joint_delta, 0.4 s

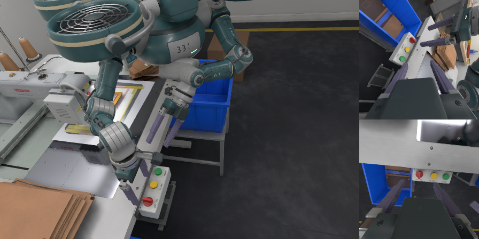R joints 48 41 -19 77 46 -115 141, 385 -344 883, 1 0 -100, -71 71 -1, 80. L joints 61 -5 -75 89 53 -58 87, 299 -230 926, 15 -73 -67, -7 -68 73, 62. Torso joints 520. Camera 761 -354 1481, -64 29 -71, 52 85 -12

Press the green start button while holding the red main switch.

R531527458501550500521501 L504505506507510495498518
